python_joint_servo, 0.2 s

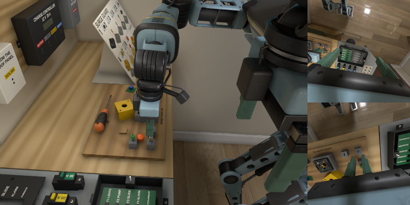R joints 125 0 -99 83 -83 82 -96, 472 74 98, 0 0 -100, 4 100 0, 18. L joints 32 121 28 121 133 -98 41, 327 350 351, 0 0 -100, 0 100 0, 110. Torso joints 383. Base. Camera 468 561 578, -1 -79 -62, -100 -1 2
right.servo_j([2.178, 0.003, -1.724, 1.446, -1.441, 1.434, -1.675])
right.gripper.move(0.018)
left.servo_j([0.563, 2.112, 0.490, 2.104, 2.320, -1.703, 0.708])
left.gripper.move(0.110)
torso.move(0.383)
base.move(0.000, 0.000, 0.000)

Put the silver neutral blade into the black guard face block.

right.servo_j([2.174, 0.005, -1.726, 1.448, -1.445, 1.430, -1.677])
